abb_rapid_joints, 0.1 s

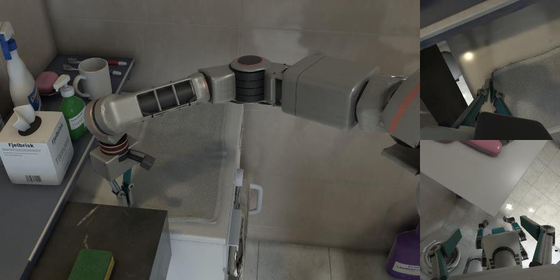R joints 121 9 -94 99 -108 104 -124, 495 19 899, 0 0 -100, 0 -100 0, 144. L joints -47 74 -121 69 62 111 74, -340 705 778, 0 0 -100, 97 23 0, 3. Torso joints 170. Camera -626 -19 1596, 46 61 -64, 79 -61 -1
T_ROB_R: MoveAbsJ [120.9,9.2,-94.0,99.0,-107.9,104.3,-123.9], vmax, fine, tool0;
T_ROB_R: g_MoveTo 143.9;
T_ROB_L: MoveAbsJ [-46.8,74.4,-120.7,69.4,62.1,111.4,74.0], vmax, fine, tool0;
T_ROB_L: g_MoveTo 3.5;
Set_torso [170.0];

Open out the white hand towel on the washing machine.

T_ROB_L: MoveAbsJ [-47.3,73.9,-120.7,68.8,62.1,111.9,73.8], vmax, fine, tool0;
T_ROB_L: g_MoveTo 39.7;
